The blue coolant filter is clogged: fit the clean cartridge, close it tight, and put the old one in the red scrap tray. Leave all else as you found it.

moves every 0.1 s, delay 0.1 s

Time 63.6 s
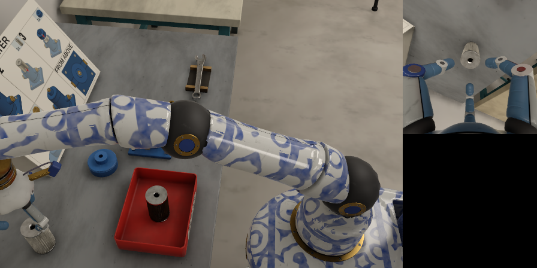C549 R406684348495600500499500400064t500460642i535520642m466520642e490623355

R500517501
R500520500500500499500
R500520500
R500519500
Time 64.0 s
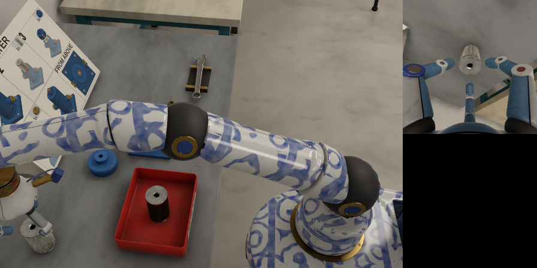C549 R406690349496600500499500400064t500460642i535520642m466520642e489625355

R500516501
R500513501
R500507500
hold
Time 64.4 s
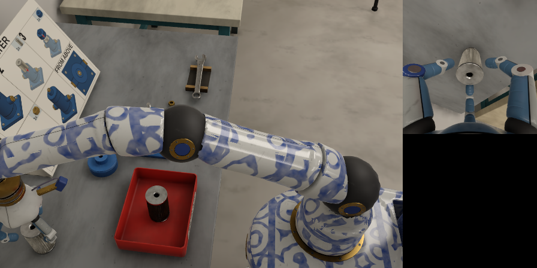C549 R406698349496600500499500400064t500460642i535520642m466520642e489626356

hold
Rt500504496i495497493m504498493
Rt500511491i490495490m509495490
Rt500512492i490495492m510495492
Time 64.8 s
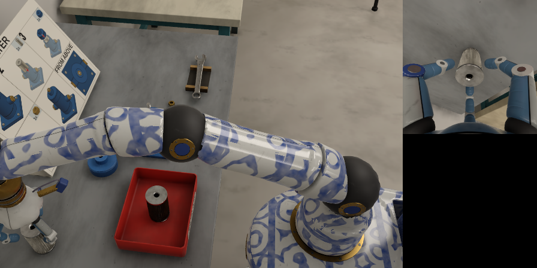C549 R406699349496600500499500400058t500463640i532518639m468518639e489626356

Ri491495496m509495496
Rt500504501i498498499m503498499
Rt500505503i488492494m512492494
Rt500514497i479488486m521488486
